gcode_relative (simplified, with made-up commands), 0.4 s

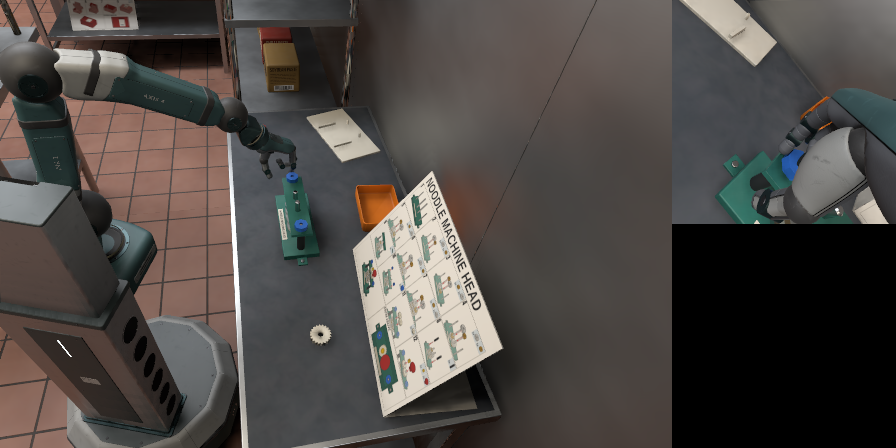R 323 -385 109, 0 0 -100, 54 -84 0, 26, tips 15 20 124, 15 78 126, 6 44 74. Base. Camera -544 -611 883, 68 5 -73, 15 -99 7

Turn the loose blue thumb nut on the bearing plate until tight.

G91 G1 X2.3 Y-7.4 Z0.0 A0.0 B0.0 C-0.5 S24.5
M100 (index) -0.2 -4.6 -0.1
